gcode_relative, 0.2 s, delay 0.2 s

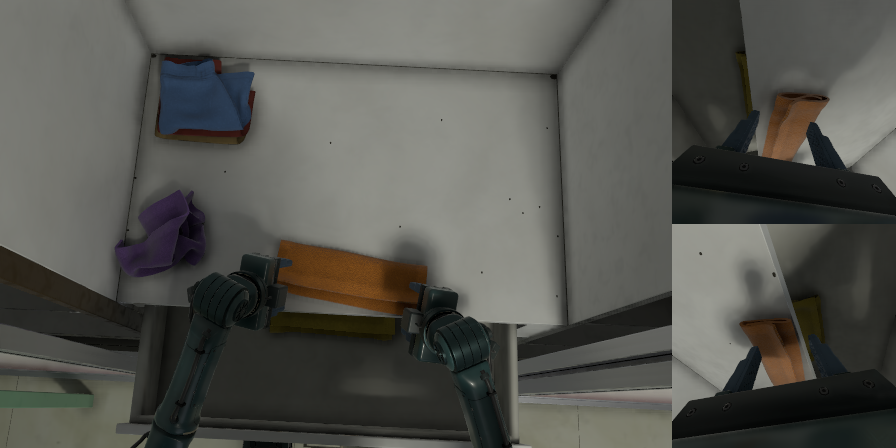R 399 -119 830, 35 21 -91, -94 13 -33, 66. L 429 105 833, 28 -31 -91, 93 -13 33, 66. Base. Camera 237 15 1916, 27 0 -96, 5 -100 1

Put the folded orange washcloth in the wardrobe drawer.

T1 G91 G1 X3.2 Y-0.4 Z2.8 A-2.6 B-0.9 C5.3 S64.5
T2 G91 G1 X2.9 Y-0.1 Z2.6 A2.3 B-1.5 C-5.5 S64.2
